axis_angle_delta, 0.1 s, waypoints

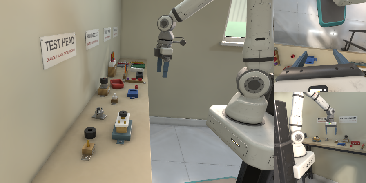R 368 -228 157, 0 0 -100, 3 100 0, 90. Base. Camera 668 615 378, -20 -92 -35, -98 19 5

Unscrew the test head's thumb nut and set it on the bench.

position: 4.8 6.2 -0.5; rotation: 0.10 -0.11 0.99 1.9; gripper: 4.3
base: -0.1 0.0 0.0
